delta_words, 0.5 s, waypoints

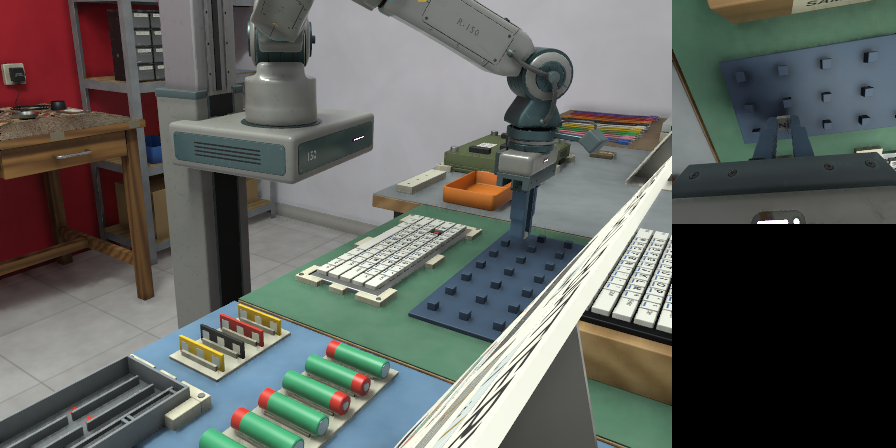R 280 287 802, 1 100 0, -62 1 -79, 16. Base. Camera 324, 0 33 94, 100 -1 0

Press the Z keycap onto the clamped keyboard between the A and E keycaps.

R left 51 up 13 away 17 cw 38 close 2 B500500500
